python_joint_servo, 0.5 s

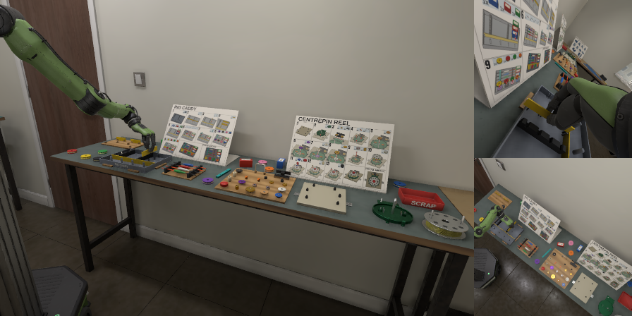R joints 4 39 69 -98 111, 304 -572 61, -13 -7 -99, -55 -82 13, 0, tips 15 39 124, 24 52 126, 6 54 125, -10 43 56. Torso joints 846. Base. Camera -1020 -708 455, 92 -23 -32, -23 -97 3
arm.servo_j([0.064, 0.677, 1.199, -1.703, 1.941])
arm.gripper.move(0.000)
arm.move_thumb(0.015, 0.039, 0.124)
arm.move_index(0.024, 0.052, 0.126)
arm.move_middle(0.006, 0.054, 0.125)
arm.move_ring(-0.010, 0.043, 0.056)
torso.move(0.846)
base.move(0.000, 0.000, 0.000)

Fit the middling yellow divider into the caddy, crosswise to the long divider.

arm.servo_j([0.069, 0.677, 1.167, -1.732, 1.943])
arm.move_thumb(0.017, 0.049, 0.121)
arm.move_index(0.023, 0.047, 0.124)
arm.move_middle(0.006, 0.050, 0.123)
arm.move_ring(-0.010, 0.042, 0.057)
